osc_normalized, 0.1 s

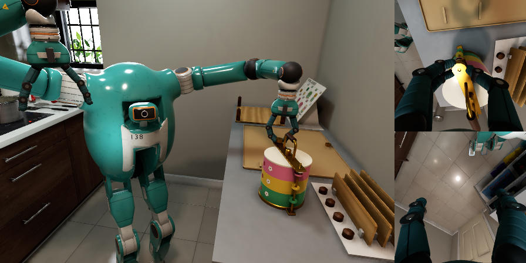R 289 -300 357, 0 0 -100, 0 100 0, 126, tips 0 -75 146, 12 74 147, -12 74 147. L 497 365 186, 0 -1 -100, 81 59 0, 17, tips 0 18 145, 12 -16 145, -12 -18 146. Base. Camera 992 -352 519, -76 54 -36, 57 82 3

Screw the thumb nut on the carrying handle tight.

[0.000, 0.000, 0.000, 0.000, 0.000, 0.000, -1.00, 0.000, 0.000, 0.000, 0.000, 0.000, 0.000, 0.000, 0.000, 0.000, 0.000, 0.000, 0.000, -0.001, -0.003, -0.289, 0.96, 0.000, 0.007, 0.004, 0.000, 0.000, 0.000, 0.000, 0.000, 0.000, 0.000, 0.000, 0.000]
